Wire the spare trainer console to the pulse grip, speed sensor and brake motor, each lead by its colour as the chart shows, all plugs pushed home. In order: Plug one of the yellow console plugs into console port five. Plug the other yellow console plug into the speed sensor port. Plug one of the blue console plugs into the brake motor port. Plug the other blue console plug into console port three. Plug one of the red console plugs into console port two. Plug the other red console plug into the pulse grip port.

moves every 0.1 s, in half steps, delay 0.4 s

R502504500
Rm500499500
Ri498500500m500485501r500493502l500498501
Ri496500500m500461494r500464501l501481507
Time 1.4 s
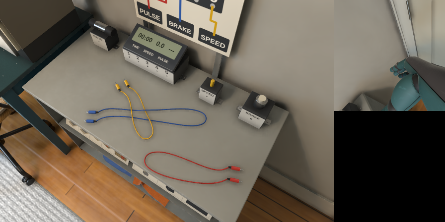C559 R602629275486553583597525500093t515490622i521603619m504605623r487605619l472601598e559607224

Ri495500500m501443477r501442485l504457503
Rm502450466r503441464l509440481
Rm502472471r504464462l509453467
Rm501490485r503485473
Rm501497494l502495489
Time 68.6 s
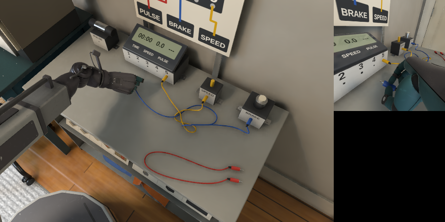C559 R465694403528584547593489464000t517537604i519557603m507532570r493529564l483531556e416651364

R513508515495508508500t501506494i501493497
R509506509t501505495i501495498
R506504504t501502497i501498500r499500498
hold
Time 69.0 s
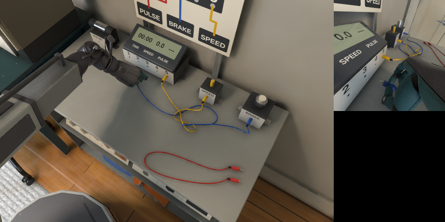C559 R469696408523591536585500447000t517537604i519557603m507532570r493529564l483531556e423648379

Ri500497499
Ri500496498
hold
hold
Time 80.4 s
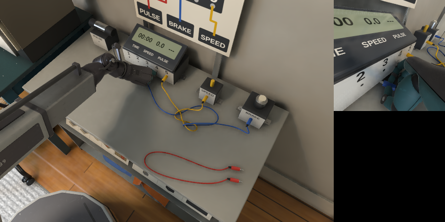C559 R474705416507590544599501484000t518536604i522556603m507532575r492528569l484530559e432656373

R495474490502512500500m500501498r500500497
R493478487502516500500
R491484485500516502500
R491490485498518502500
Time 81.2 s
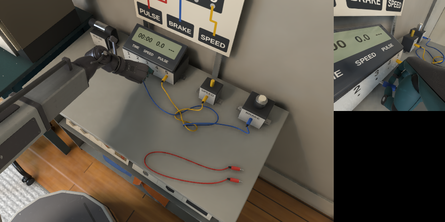C559 R471695412513589544595501469000t518536605i519557604m507532570r492528564l483531556e427648373

R497508494496518500500
R498508498498516500500
R500508500498512500500
R502508502498508500500
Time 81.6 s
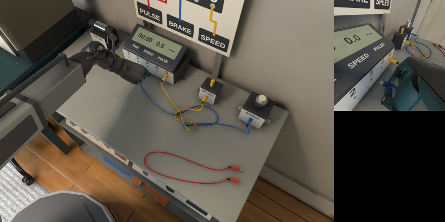C559 R470694410519590540589501455000t518536605i519557604m507532570r492528565l483531556e425647376

R504508502
R504506502498500502500
R502502500
hold
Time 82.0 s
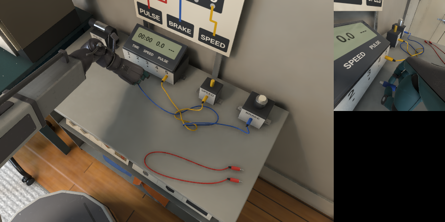C559 R470696410523590537585500447000t518536605i519557604m507532570r492528564l483531556e424648381

hold
hold
hold
hold
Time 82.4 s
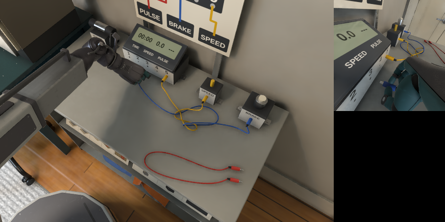C559 R470697410523591536585500447000t518536605i519557604m507532570r492528564l483531556e425649381

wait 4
R503502506500502500500
R507502515500504500500
R509502517500504500500
R507502513502504498500
R505500508
R505500508500500500500
R505502506
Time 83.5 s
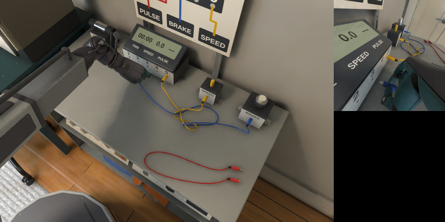C559 R471697413523591535584500445000t518536605i519557604m507532570r492528565l483531556e426649385

R506502504
R506500504
R504500504
Rt501507496i501493496
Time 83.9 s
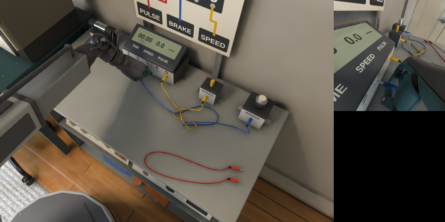C559 R473697415524590535583500444000t518536605i519557604m507532570r492528564l483531556e427649387

Rt502508495i502491495
Rt502509494i502490494
R502502500t502510494
Rt502514491i502487491m500500501r500501499
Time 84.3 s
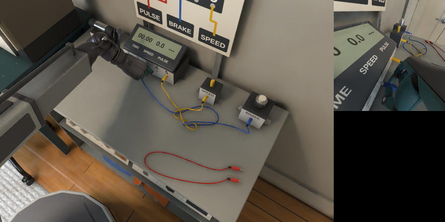C559 R473697416524590536583500444000t517536604i519557604m507532570r492528564l483531556e427649388

R504502504t503520486i504481486l501500502
R505502506t504522483i505480483
R505502508t504523483l501500501
R507502511m500500499r500500498
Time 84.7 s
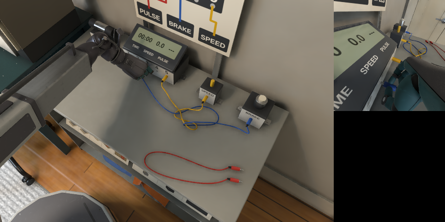C559 R473697416524590536583500444000t517536604i519557603m507532570r492528564l483531556e427649388

R507502511
R509504513
R509504515
R509504515
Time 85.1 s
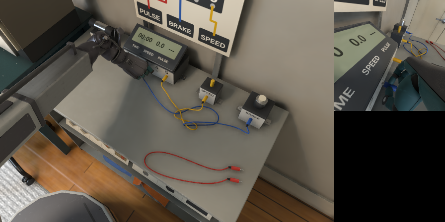C559 R474697417524590535583500444000t516537605i519556603m507532571r492529565l483531557e428649389

hold
hold
R502504502
R499504494
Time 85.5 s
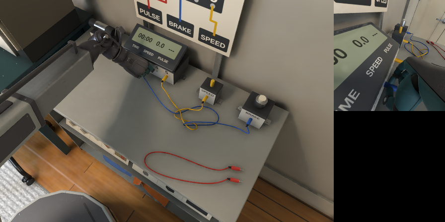C559 R475696418524590535583500444000t515537604i519556603m507532570r492529565l483531556e429649391

R499504494
R500504496t505521484i505481485
hold
Rt505523482i505480483
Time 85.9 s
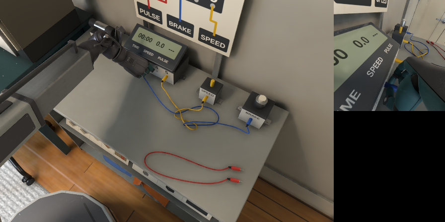C559 R475696418524590536583500444000t515537605i519556603m507532570r492529564l483531556e428649390

Rt505522484i505480484
Rt503516489i503486490m500500503r499500502l500500502
Rt501502496i500500498m500501506r499501507l500500508
Rt500493500i498511502m499503513r500500509l499501512
Rt500491500i498512502m499502509r500502509l499500507
R500502496t500490502i498512503m500501504r500502506
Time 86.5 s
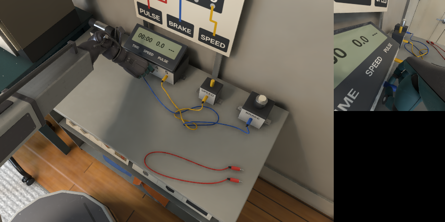C559 R474696418524590536583500444000t516537605i519556603m507532570r492529565l483531557e428649390

Rt501495500i499504501m500501503r499501503l500501502
Rt501499499m500501503r500501502l500501505
Ri500498500m500501503
Rm500501503l500501502
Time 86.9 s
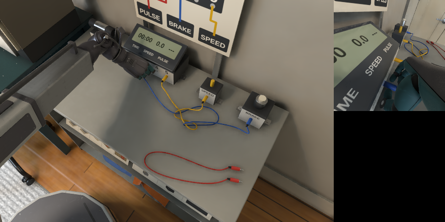C559 R474697418524590535583500444008t517528605i518568605m506535581r492531576l482531566e428649390

R500500498
R499494494m500501502
R499484486502502500500l500500501
R507474466504504498500
R517466445504506498500
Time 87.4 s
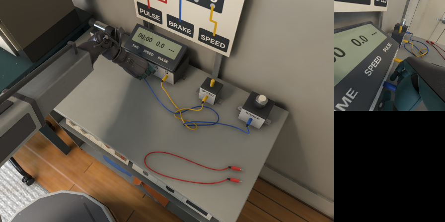C559 R474697418524590535583500444010t518527604i517568606m507536585r492532578l482532570e428649389

R532466424504514498500
R548472410504520500500
R558480406502526500500
R562486407502530500500
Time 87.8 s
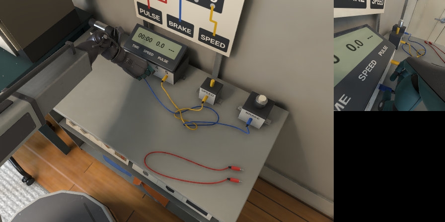C559 R475692412525590537582500443010t518527604i517568606m507536586r492532579l482533571e429645383

R564490407502530500500
R564494409502530500500
R566498409500532500500
R568500411500534500500
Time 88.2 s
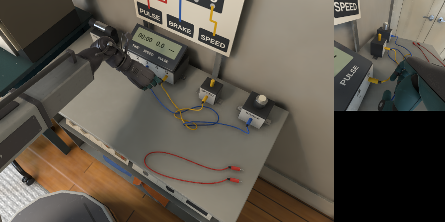C559 R486686393531589534571502430010t518527604i517568606m507536586r492532579l482532571e438640370

R570502411500534500500
R570506411500534500500
R572508412500534500500
R571508414498534500500
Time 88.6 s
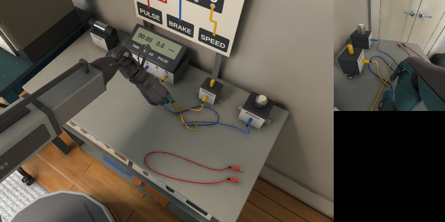C559 R501685373538588528553504415010t518527604i517568606m507536586r492532579l482532571e452639359

R571512414498534500500
R571514416498534500500
R573516416498536500500
R573520418498534500500
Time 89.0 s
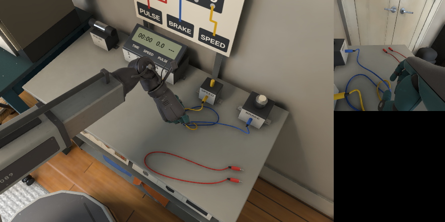C559 R516686353543588518530505405010t518527604i517568606m507536586r492532579l482532571e468640351

R573526418498534502500
R571532422496532502500
R559534439496526502500
R544534455496518502500
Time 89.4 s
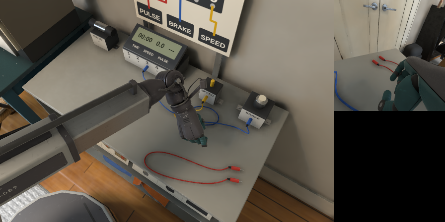C559 R532689334546589505504504400010t518527604i517568606m507536586r492532579l482532571e488643342

R526528474498510502500
R513520489498504502500
R504510494
hold
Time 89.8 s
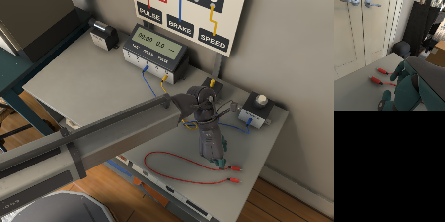C559 R546695319544589494482502402010t518527604i517568606m507536586r492532579l482532571e506650336

hold
hold
R513514485500502500500
R526524474500504500500
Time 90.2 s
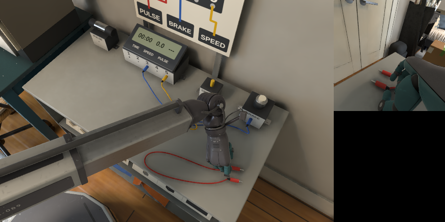C559 R549699316543590491479500402010t518527604i517568606m507536586r492532579l482532571e509652336

R526526480
R515524491
R506520495
R502514496
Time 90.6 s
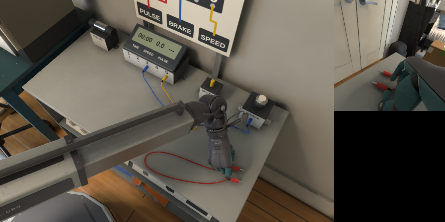C559 R552701314543590490478500402010t518527604i517568606m507536586r492532579l482532571e512654334

hold
Ri500501500
hold
Ri500502501
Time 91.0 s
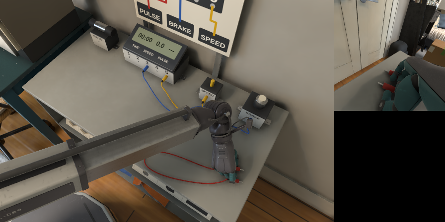C559 R554705313543590490478500403009t518527604i518567605m507536586r492532579l482532571e514658333

Rt500501500i500500501
R500508498t500505500i500496500
hold
Ri500496500
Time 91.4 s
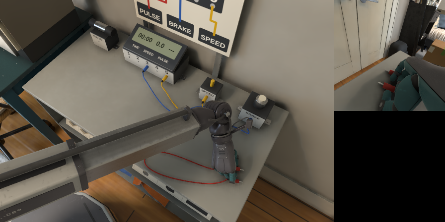C559 R554705313543590490478499403009t518527604i518566604m507536586r492532579l482532571e514658333

Rt499503500i500496500
R500508498i500496500
R500510498t500502501i501496500
Rt500503501i501496499
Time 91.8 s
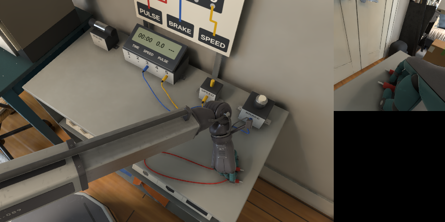C559 R554705312543590490478500403003t518532603i518563604m507536586r492532579l482532571e514658333

R500508498t499502501i500499500
Rt499501499i500498498m500500499r500499498l501500499
Rt500504498i501495497m500498496r500499496l501499496
Rt500506497i502493496
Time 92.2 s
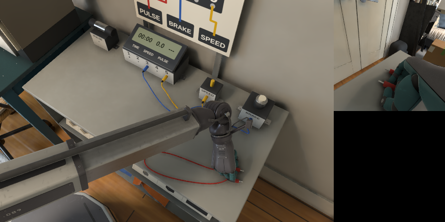C559 R554705313543590490478500403000t519534603i519558604m507536586r492532579l482532571e514658333

R500508498i501494497m500498496r500499496l502499496
Rt499506498i501493496m500498496r500499496l502500496
R500508496m500499496r500499496l501500496
Rm500499496r500499496l501499496
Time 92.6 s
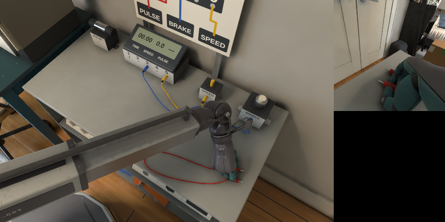C559 R554705313543590490478500403000t519536603i520558603m507535583r492531576l482532567e514658333

Rm500499496r500499496l500499496
R500502498t499506496i501491495m500499496r500499496l500500496
R500496498t500509495i502489494m500499496r500499496
R496490500502500498500m500499496r500499496l500500498
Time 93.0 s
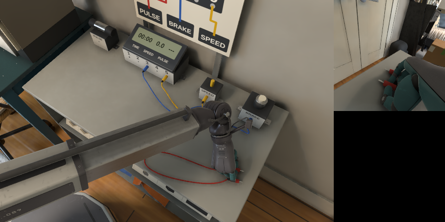C559 R554705313543590490478500402000t519536603i520558603m507533578r492530571l484531562e514658333

R487480507t500506497i502492496m500500496r500500496
R478472518502496498500t500503498i501495498l501500499
R461468535502488496500i501495497m500501498r500500497
R444468550502482496500t500503497r499501497
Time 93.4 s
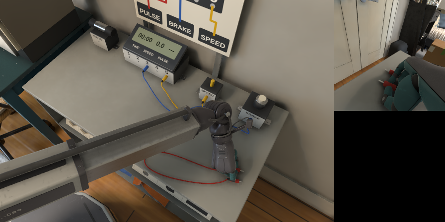C559 R554704313544589491478501403000t518537604i519557603m507532573r492528567l483531558e514657333

R433474561502478498500m500500499
R426480568502474500500t500504496i501493496
R424484570502474500500t500504497i501494497l500500501
R424488570502472500500t500505497i501493496r500500499
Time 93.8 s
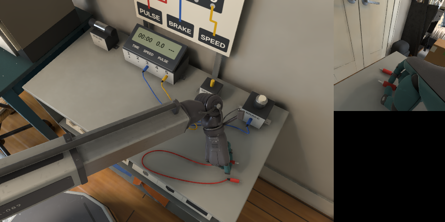C559 R545697321546588495486502401000t518536604i519558604m507533570r492528564l483531556e502650337

R424492572500472502500t500506496i501492495
R424492572500472502500t500505497i501493496
R426494572500472502500t500506495i501492495
R426496572500472502500t500507495i502491495
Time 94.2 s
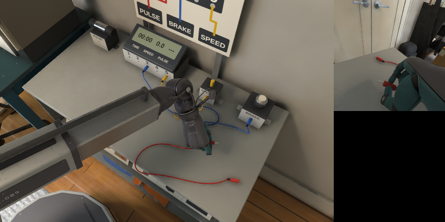C559 R529693337547588506506503400000t518537604i519558604m507532570r492529564l483531556e482646345

R426498572502470502500t500508494i502490494
R426500572502470502500t500509494i502489493
R426500572500470500500
R428502574500470500500t500508495i500491495
